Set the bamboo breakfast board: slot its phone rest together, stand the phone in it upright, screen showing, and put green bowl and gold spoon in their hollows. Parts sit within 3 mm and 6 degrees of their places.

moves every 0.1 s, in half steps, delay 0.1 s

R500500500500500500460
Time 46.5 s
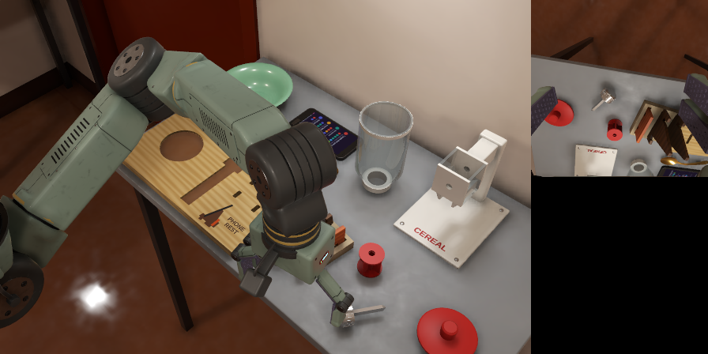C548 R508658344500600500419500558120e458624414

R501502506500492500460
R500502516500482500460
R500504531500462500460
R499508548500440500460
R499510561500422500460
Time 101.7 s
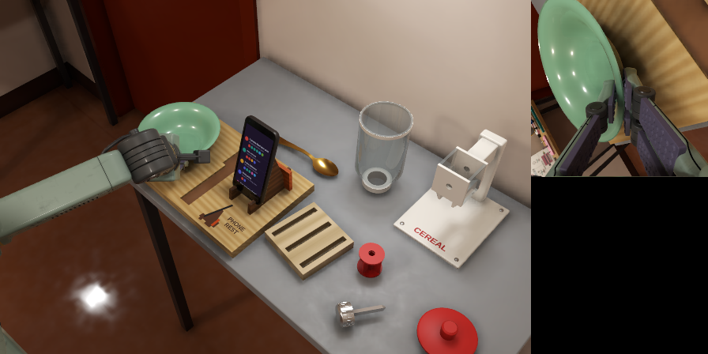C548 R452696444499573568498568427006e378657351

hold
hold
hold
hold
hold
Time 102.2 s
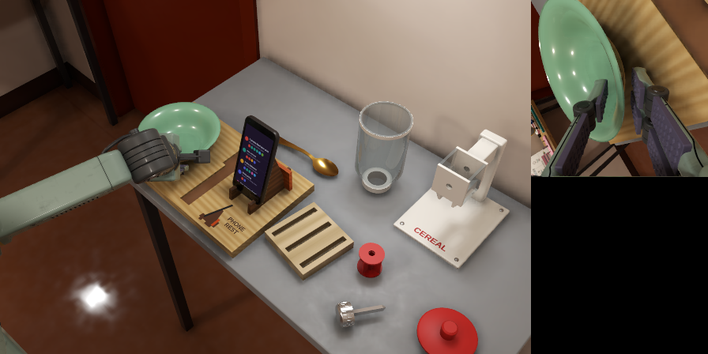C548 R452696444499573568498568427030e378657351

R499496494
R500484484
R500470474
R500458462
R498456467500500500495
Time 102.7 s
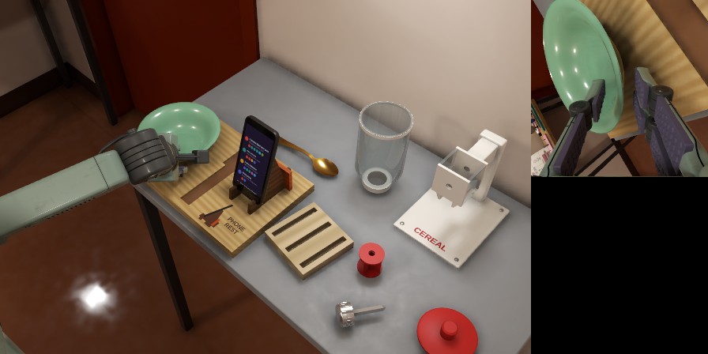C548 R452692440499573568498568427030e376654348

R496462486
R496462512494504501500
R498452537486512501500
R516450557476520501500
R543464568469528503500
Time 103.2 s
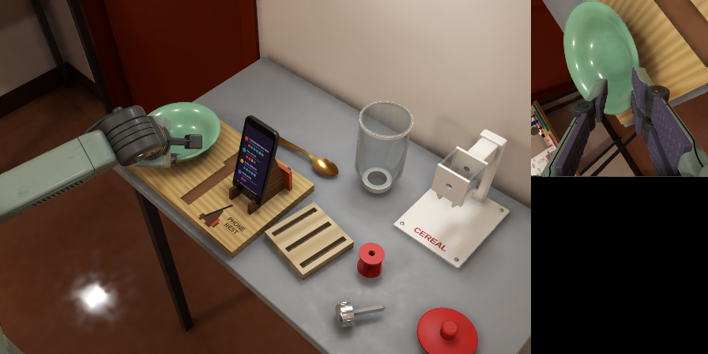C548 R451680442503578563493563422025e380646352

R568482571465532505500
R582498564467532506500
R588510554471528507500
R593520545475526508500
R597528536477524509500
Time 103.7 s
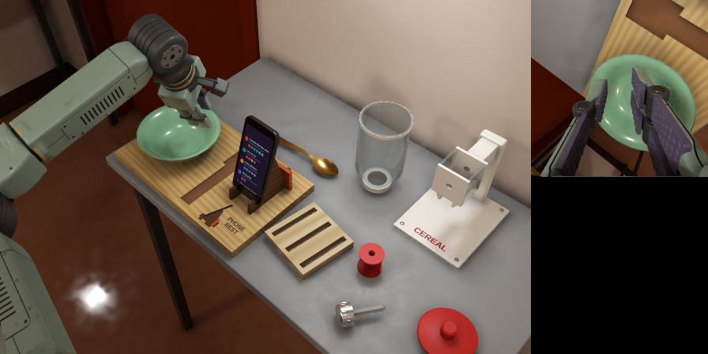C548 R471677459512593533467536412025e409642375

R598532526478524511500
R598534516480524512500
R597536504481522513500
R595536495481522513500
R589536485481520513500
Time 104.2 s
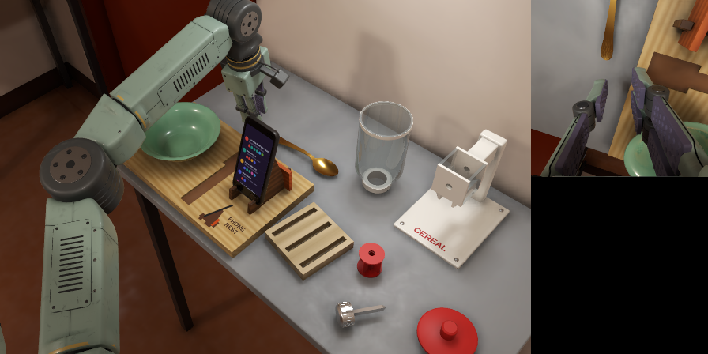C548 R498686463507599510445513417025e445644385

R572528481486516511500
R545518485492510509500
R520510491496506505500
R508504496
R504502498
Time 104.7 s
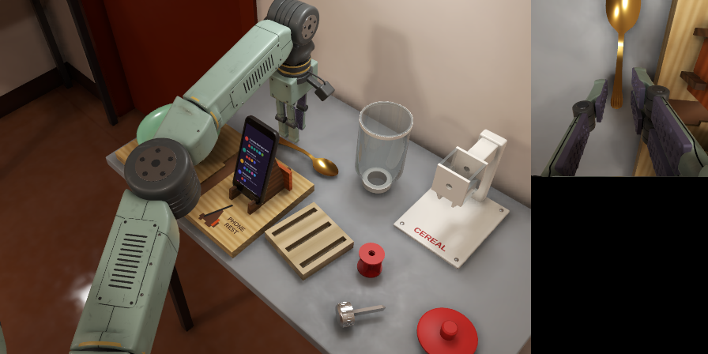C548 R512692459500600500436500424025e463646385

R502500501
hold
hold
hold
R500512500
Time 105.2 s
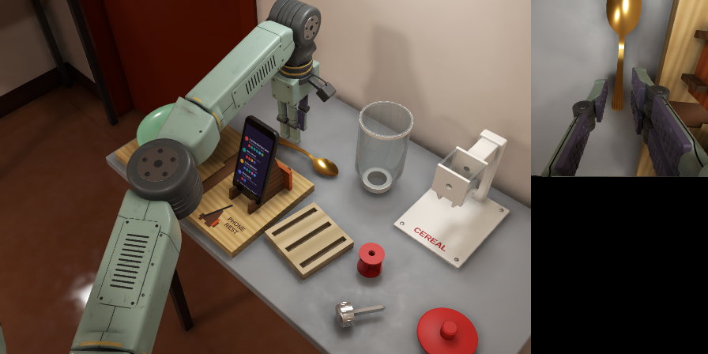C548 R512692459500600500436500424025e463646385

R500528500
R500542500500498500500
R500548500
R497544500
R497530500
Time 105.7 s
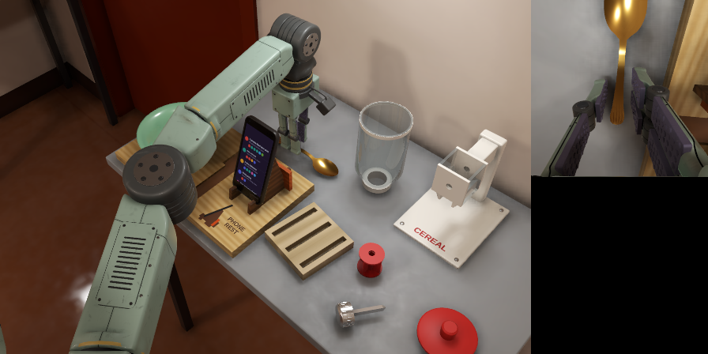C548 R512701459500600500436500423025e461650386

R500516500
hold
hold
R500500500500500500475
hold
R500500500
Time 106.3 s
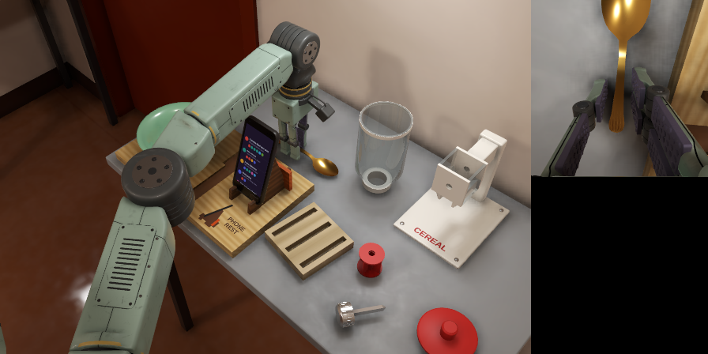C548 R512704459500600500436500423024e459652386

hold
hold
hold
hold
hold
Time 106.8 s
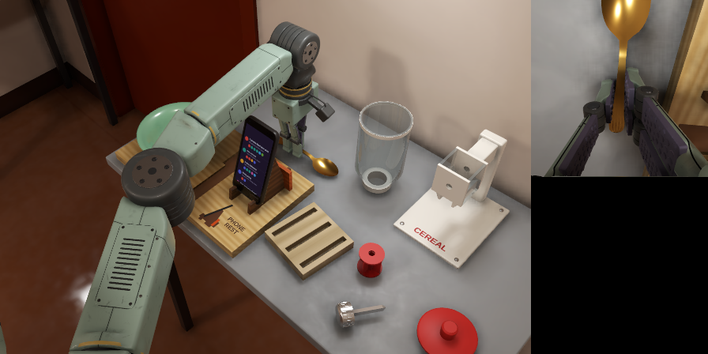C548 R512704459500600500436500423010e459652386

R500498500
R500488500
R500476500
R500462500
R500456500
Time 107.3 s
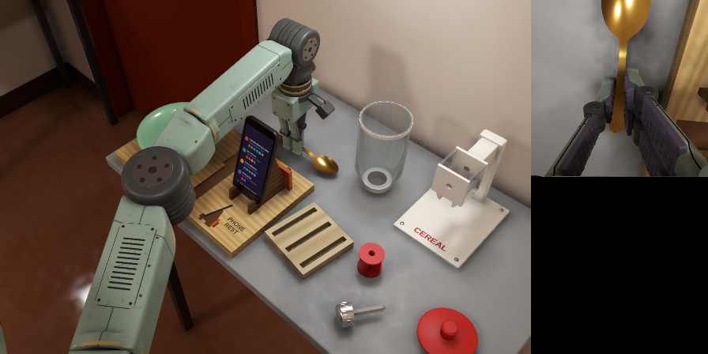C548 R512701459500600500436500423009e460650386

R500460500
R500472500
R500486500
R500494500
R501498498
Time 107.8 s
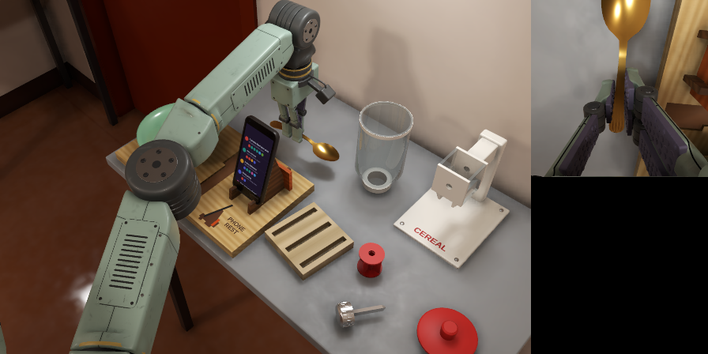C548 R512693459500600500436500423009e463647385

hold
hold
hold
R491494505500490500500
R478486511500478500500
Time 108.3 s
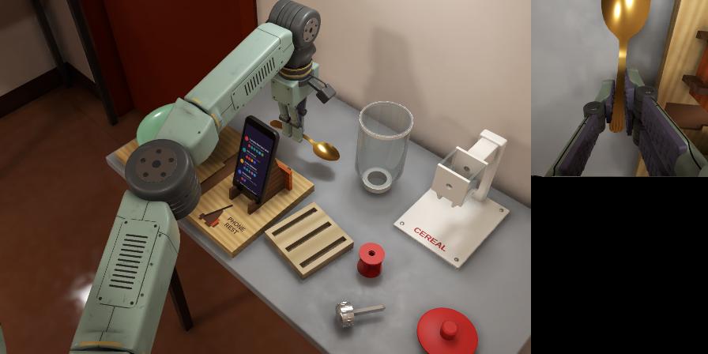C548 R512693459500600500437500422009e462647385

R456472519500460500500
R438460522499442502500
R421450521497428500500
R416446514498424499500
R409444504500424500500
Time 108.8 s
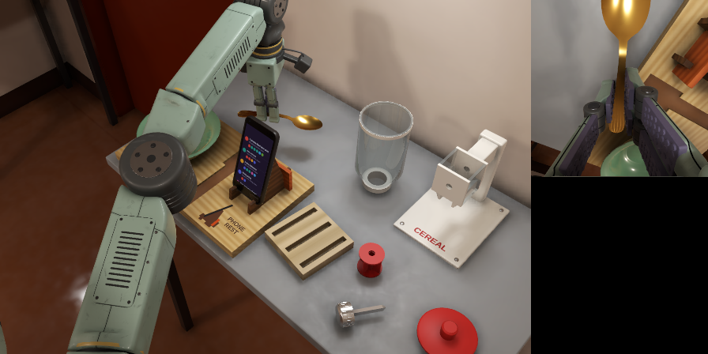C548 R494681464501600499489499401009e459641384

R408444492499424502500
R408446474497424500500
R415452459498426499500
R425466437498428499500e363486471
R443484418498436499500e367498464
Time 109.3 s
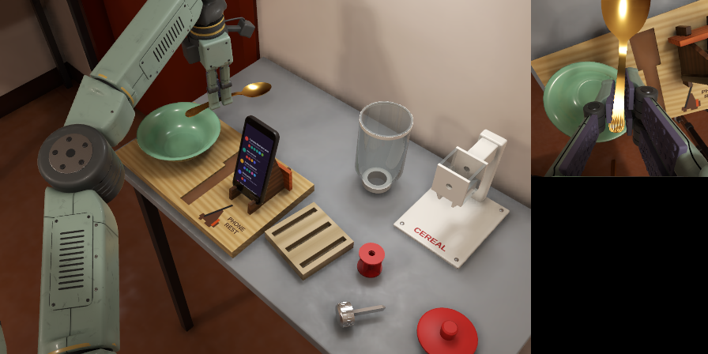C548 R473669458501600500550499414009e437635382

R474510409497454497500
R500530412496472499500
R513536433
R514536460498496499500
R508546484
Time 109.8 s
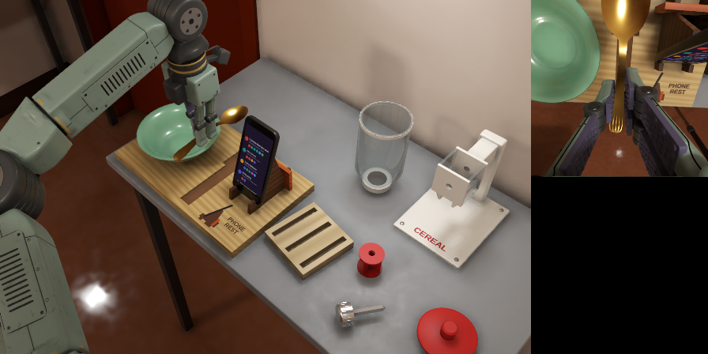C548 R469673437502600500574499433009e410636373

R504562495
R502572501
R502574501
R500558500
R501538498
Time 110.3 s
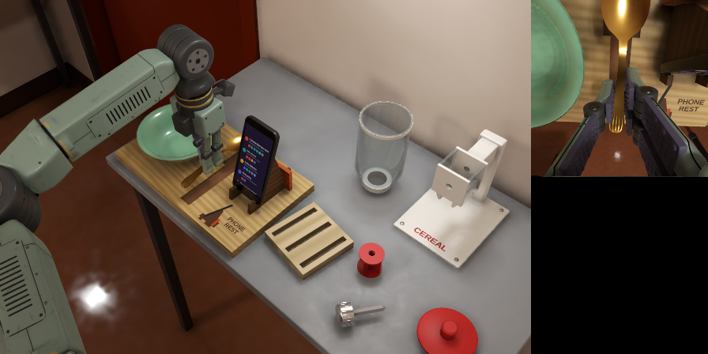C548 R470692436502600499574498433009e405646374

R500520500
R500508500
hold
R500500500
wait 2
R500508500
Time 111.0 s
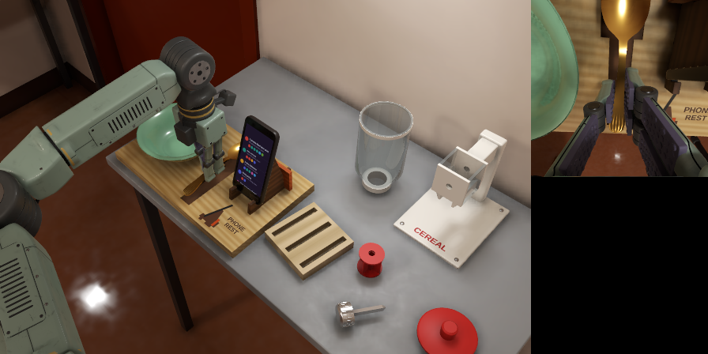C548 R470695436502600500574498433009e405647374

R502516501
R502520501
R502518501
R500514500
R500510500
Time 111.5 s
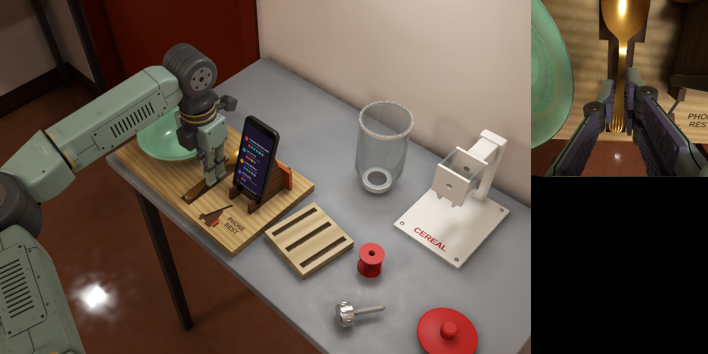C548 R470699436502600499574498433009e404649374

R500506500
R500504500
hold
hold
R500500500500500500511
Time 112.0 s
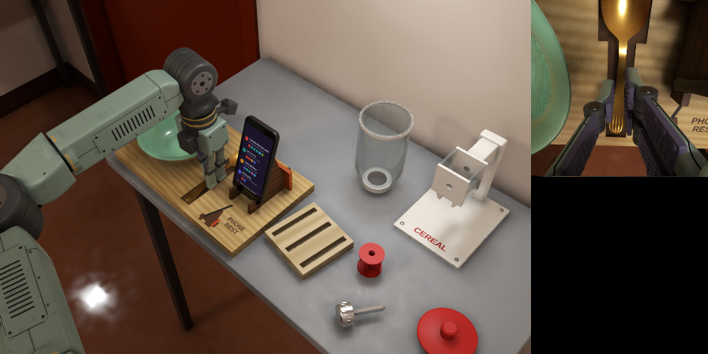C548 R470700436502600499574498433009e404650374

hold
hold
hold
R500498500
R500486500
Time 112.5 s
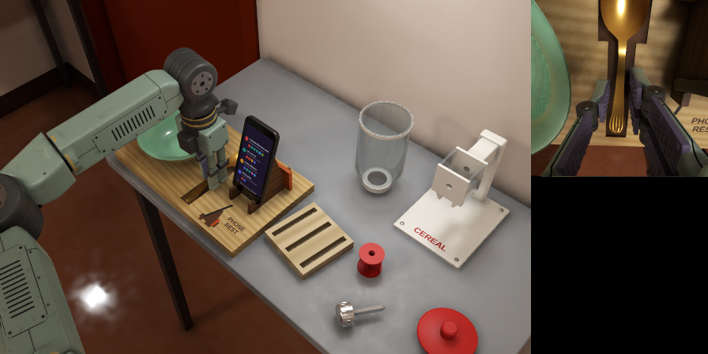C548 R470700436502600499574498433021e404650374

R500468500
R497440500
R497416500
R494400501
R487398500500500500540
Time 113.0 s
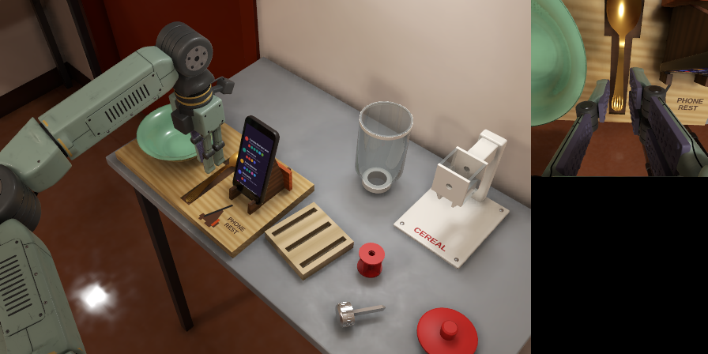C548 R469685437502600500574498433021e406644373

R470404502500500500540
R455408502499500502540
R446418500499500502540
R443426500500500500540
R456450500500500500540
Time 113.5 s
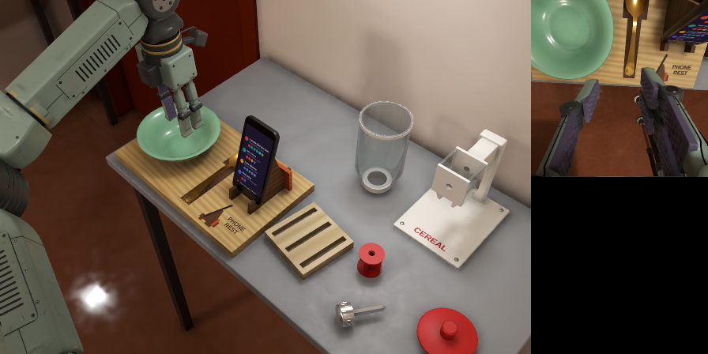C548 R459660437502600500574498433048e407631370

R472470500500500500540
R487486500499500502540
R494494501499500502540
R499500502500500500540
R500502500500500500532
